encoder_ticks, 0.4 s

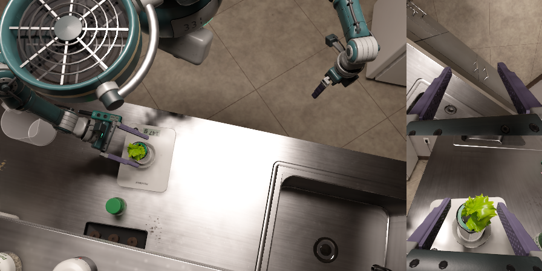R joints -44 89 -27 103 -131 -35 3, 244 -287 116, 65 55 -53, 65 -76 0, 80. L joints 64 48 -64 76 72 -91 23, 397 295 175, 0 0 -100, 0 100 0, 80. Torso joints 764. Camera 524 -223 1123, -21 12 -97, 54 84 -1
1545,3062,1740,3221,561,1653,2078,80,2772,2593,1323,2908,2864,1008,2315,80,764

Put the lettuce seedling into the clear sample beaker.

1536,3078,1732,3224,584,1634,2063,80,2771,2592,1323,2908,2864,1009,2315,80,765
